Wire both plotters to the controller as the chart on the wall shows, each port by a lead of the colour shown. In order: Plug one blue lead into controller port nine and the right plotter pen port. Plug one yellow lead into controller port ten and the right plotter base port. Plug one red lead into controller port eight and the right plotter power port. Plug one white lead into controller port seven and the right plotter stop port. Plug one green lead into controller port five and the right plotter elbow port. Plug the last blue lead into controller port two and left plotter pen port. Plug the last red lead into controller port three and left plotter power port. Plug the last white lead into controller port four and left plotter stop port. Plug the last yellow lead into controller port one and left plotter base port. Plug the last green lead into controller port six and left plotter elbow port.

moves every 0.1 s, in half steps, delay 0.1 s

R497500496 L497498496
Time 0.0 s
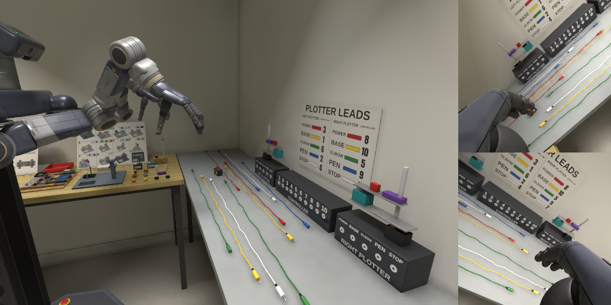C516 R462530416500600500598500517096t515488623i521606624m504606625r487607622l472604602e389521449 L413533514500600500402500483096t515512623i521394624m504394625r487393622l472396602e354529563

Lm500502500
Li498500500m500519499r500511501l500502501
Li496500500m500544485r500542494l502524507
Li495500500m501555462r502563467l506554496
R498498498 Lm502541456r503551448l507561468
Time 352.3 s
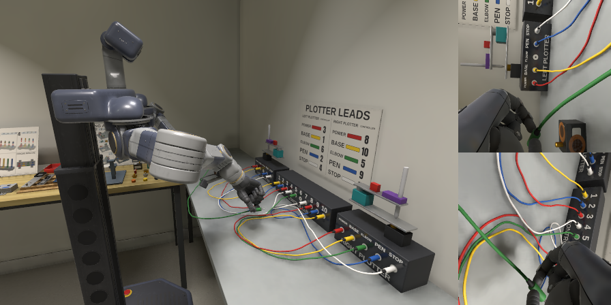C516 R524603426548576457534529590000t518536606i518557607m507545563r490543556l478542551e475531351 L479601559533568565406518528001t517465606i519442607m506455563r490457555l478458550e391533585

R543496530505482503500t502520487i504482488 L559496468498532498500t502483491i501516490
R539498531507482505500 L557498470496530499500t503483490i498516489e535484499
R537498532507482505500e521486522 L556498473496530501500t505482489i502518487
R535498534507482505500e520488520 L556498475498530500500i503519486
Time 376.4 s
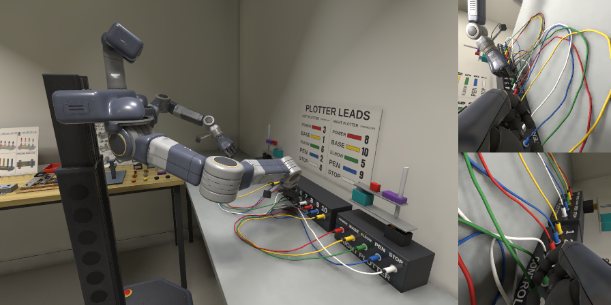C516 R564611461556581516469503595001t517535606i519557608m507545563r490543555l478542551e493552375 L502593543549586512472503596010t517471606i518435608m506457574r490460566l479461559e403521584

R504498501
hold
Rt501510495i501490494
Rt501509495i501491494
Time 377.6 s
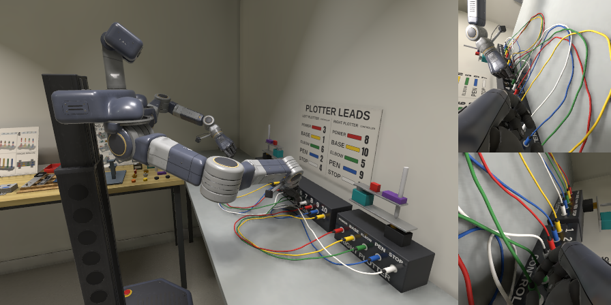C516 R566611461556581516469503595001t518535606i519557608m507545563r489543556l478542551e494553376 L502593542549586512472503596010t517471606i518435608m506457574r490460566l479461559e403521584

hold
hold
hold
hold
R508502500
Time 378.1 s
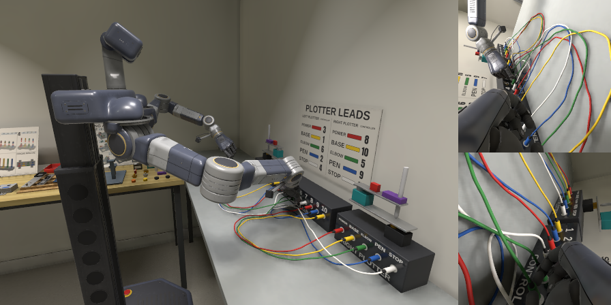C516 R566611461556581516468503595001t518535606i519557608m507545563r489543556l478542551e494553377 L502593542549586512472503596010t517471606i518435608m506457574r490460566l479461559e403521584

hold
R508502500
hold
R508504500
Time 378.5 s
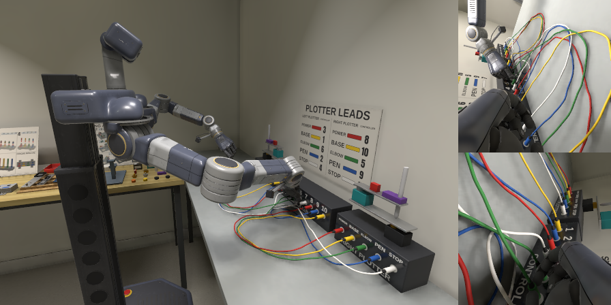C516 R566611462556581516468503595001t519535606i519557607m507545563r489543556l478542551e494553377 L502593542549586512472503596010t517471606i518435608m506457574r490460566l479461559e403521584

hold
hold
R504500499t501516491i503486492
R498498500500500500500t500506497i501495497
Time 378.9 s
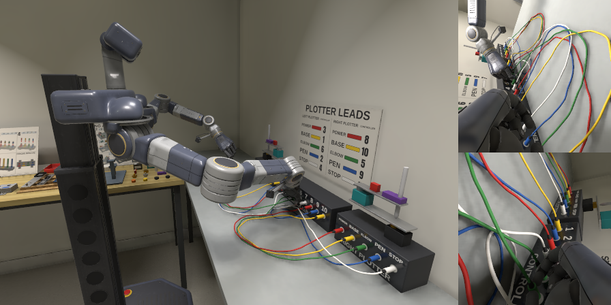C516 R566611462556581516468503595001t519535607i519557607m507545563r489543556l478542551e494554377 L502593542549586512472503596010t517471606i518435608m506457574r490460566l479461559e403521584

R494500499t500499500i500501500
R489502498498502502500t500498500i500502500
R481506496497504505500t500496500i500504500
R476508494e498488492
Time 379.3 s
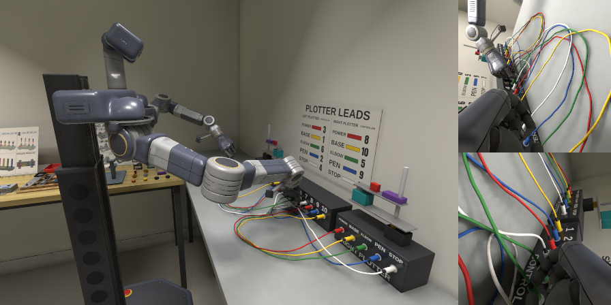C516 R565611461555582515469503595003t518533607i519557607m507545563r489543556l478542551e494553376 L502593543549587512472503596010t517471606i518435608m506457574r490460566l479461559e403521584

R483506495498502502500e499494496
R492504500i500503501e500502502
Re503500504
hold
